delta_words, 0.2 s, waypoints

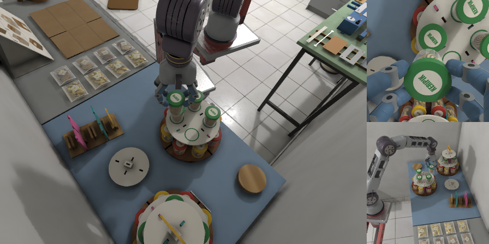R 9 468 348, -1 100 -1, 100 1 4, 41, tips 19 -29 146, 18 28 146, -18 28 146, -18 -28 146. Base. Camera 1543, 6 87 49, 100 -7 0

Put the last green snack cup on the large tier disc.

R right 47 up 6 near 25 cw 1 close 14t500509497i500487497m500486496r500514497 B500500500
